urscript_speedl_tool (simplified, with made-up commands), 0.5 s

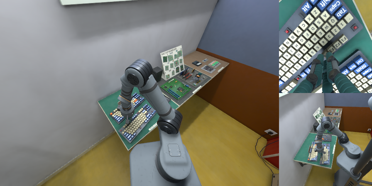R -86 740 360, 0 100 0, -68 0 -74, 8. Base. Camera 790, 0 74 67, 100 0 0

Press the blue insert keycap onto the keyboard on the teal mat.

speedl(in_tool([0.023, -0.159, -0.037, 0.00, 0.01, -0.22]), a=5)
rq_move(201)
set_base([0.000, 0.000, 0.000])
